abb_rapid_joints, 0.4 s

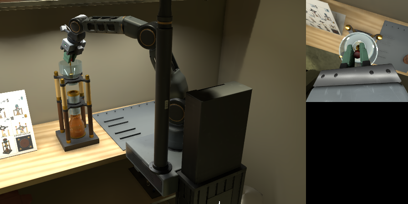R joints -35 18 77 -6 58 14, 523 307 434, 43 19 -88, 40 -92 0, 17. Torso joints 588. Base. Camera -929 735 880, 78 -47 -41, -51 -86 2
MoveAbsJ [-35.3,17.8,76.6,-6.5,58.3,13.7], vmax, fine, tool0;
g_MoveTo 16.6;
Set_torso [588.5];
Set_base [0.0,0.0,0.0];

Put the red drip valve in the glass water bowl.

MoveAbsJ [-35.3,17.6,77.8,-6.5,57.1,13.9], vmax, fine, tool0;
g_MoveTo 0.0;
